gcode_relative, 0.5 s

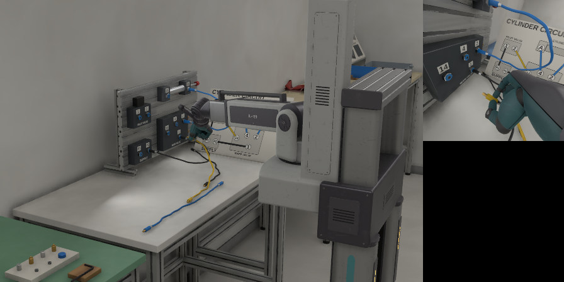R 657 -359 104, 44 1 -90, 3 -100 1, 0, tips 18 38 104, 19 57 103, 7 33 70, -8 28 63, -17 31 56. Base. Camera -565 1846 809, 44 -86 -27, -89 -46 0

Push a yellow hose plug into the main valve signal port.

G91 G1 X16.0 Y-2.8 Z8.4 A-0.6 B11.2 C6.2 S0.0
M100 (thumb) -0.9 -9.7 7.1
M100 (index) -2.9 9.1 9.1
M100 (middle) 0.0 -0.2 -1.0
